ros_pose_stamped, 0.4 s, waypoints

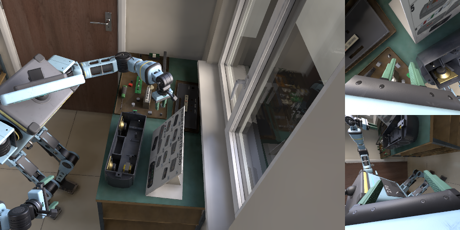R 397 -322 232, -6 85 -53, 36 -47 -80, 110. L 594 398 165, -1 0 -100, -55 -84 1, 36. Base. Camera 943 -758 1461, -15 65 -75, 92 36 13
right_pose: {position: {x: 0.3968, y: -0.3223, z: 0.2321}, orientation: {x: -0.855, y: -0.176, z: -0.065, w: 0.483}}
right_gripper: {position: 0.1100}
left_pose: {position: {x: 0.5936, y: 0.3984, z: 0.1647}, orientation: {x: 0.959, y: -0.284, z: -0.004, w: 0.002}}
left_gripper: {position: 0.0358}
base: {forward: 0.0000, left: 0.0000, turn_left: 0.000}

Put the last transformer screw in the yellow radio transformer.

right_pose: {position: {x: 0.3970, y: -0.3223, z: 0.2329}, orientation: {x: -0.855, y: -0.177, z: -0.065, w: 0.483}}
left_pose: {position: {x: 0.5971, y: 0.4639, z: 0.1122}, orientation: {x: 0.974, y: -0.226, z: -0.002, w: 0.000}}
left_gripper: {position: 0.0388}
base: {forward: -0.0001, left: 0.0002, turn_left: 0.000}
